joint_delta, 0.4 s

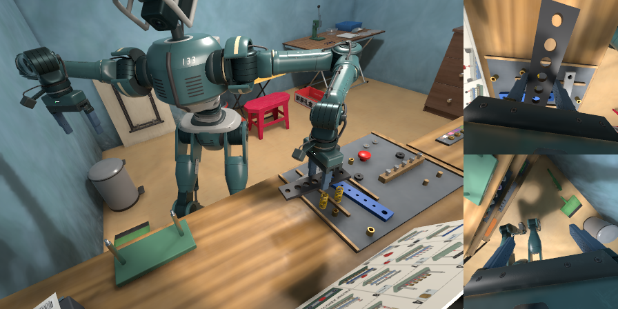R joints 126 66 -103 127 -66 98 -119, 329 -255 310, 0 0 -100, 0 -100 0, 110. L joints 93 98 -102 117 85 -82 -41, 312 463 132, 0 1 -100, -86 -50 0, 50. Torso joints 335. Base. Camera 829 379 623, -76 -24 -60, -21 97 -13

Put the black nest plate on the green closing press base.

R500501500500500500500500 L487362530556510483710491 B500500500
